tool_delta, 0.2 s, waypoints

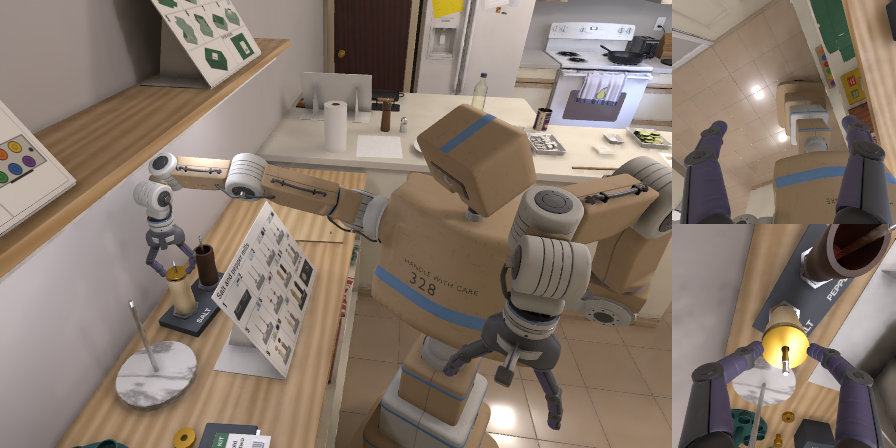R -432 726 842, 0 100 0, 98 0 19, 47, tips 0 -30 146, 0 33 146. L 239 527 347, 0 100 0, -83 0 55, 126, tips 0 75 146, 0 -74 147. Base. Camera 902, 0 56 83, 100 -1 0

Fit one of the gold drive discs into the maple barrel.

R501499507500500500485t500509498i500486497 L500500500 B500500500
